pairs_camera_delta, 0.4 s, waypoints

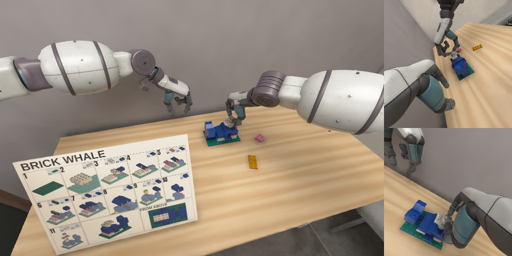R 179 -42 710, -3 69 72, -21 -71 67, 12, tips 24 34 134, 27 79 136, 9 56 79. L -56 -79 708, 1 68 73, -97 18 -16, 21, tips 21 -29 153, 23 -87 154, 9 -54 93. Base. Head 11 46. Camera 594, 0 -69 -72

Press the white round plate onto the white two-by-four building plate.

R: position x=+0 y=+5 z=+5 rotation rx=+0.4 ry=-0.2 rz=+0.8 grip=-12 thumb thumb_x=+1 thumb_y=+12 thumb_z=-5 index index_x=+2 index_y=-12 index_z=-5 middle middle_x=+0 middle_y=+0 middle_z=+0 | L: position x=+0 y=+0 z=+0 grip=-1 thumb thumb_x=+0 thumb_y=+0 thumb_z=+0 index index_x=+0 index_y=+0 index_z=+0 middle middle_x=+0 middle_y=+0 middle_z=-1 | base forward=+0 left=+0 turn_left=+0.0 | head pan=-0.1 tilt=+0.1
